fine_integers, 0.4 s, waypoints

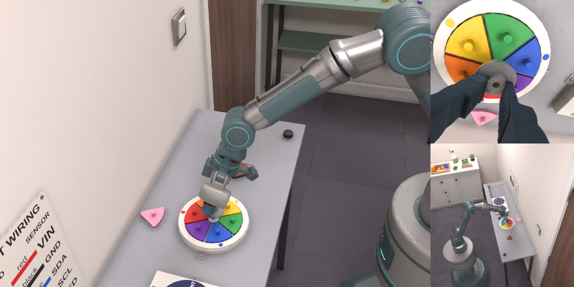R 644 121 77, 30 15 -94, 4 98 17, 22. Camera 466 822 910, 16 -74 -65, -98 -18 -4
64364,12131,7655,972,28338,2330,2155

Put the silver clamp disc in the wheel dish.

64345,11988,7475,973,28306,2322,0
